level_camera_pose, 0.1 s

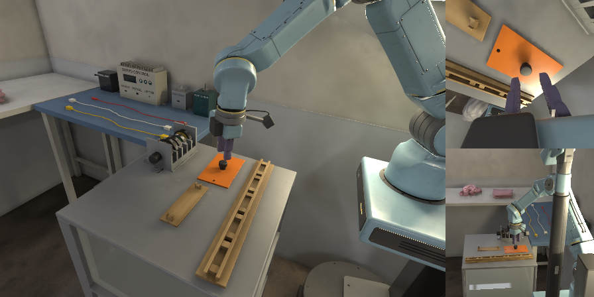R 32 301 505, 0 100 0, -39 0 92, 30. Base. Camera 356, 4 49 87, 100 -8 0
R508575376500600500461500592030 B500500500

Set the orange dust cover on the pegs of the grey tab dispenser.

R508576376500600500461499592030
